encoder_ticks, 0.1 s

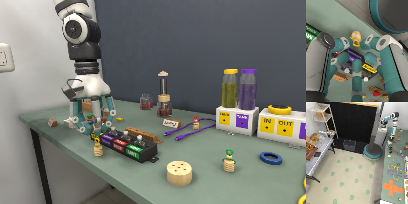R joints 57 33 129 2 18 -131, 278 -311 84, 0 0 -100, 30 95 0, 30, tips 0 -25 147, 21 -7 146, 13 18 146, -13 18 147, -21 -7 146. Torso joints 764. Base. Camera 50 -743 249, 72 66 -21, 66 -75 -5
2693,2426,3515,2067,2256,562,30,0,-25,147,21,-7,146,13,18,146,-13,18,147,-21,-7,146,764,0,0,2048

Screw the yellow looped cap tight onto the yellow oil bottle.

2692,2486,3499,2072,2211,558,29,0,-23,147,22,-7,147,14,19,147,-13,19,147,-22,-7,147,764,0,0,2048
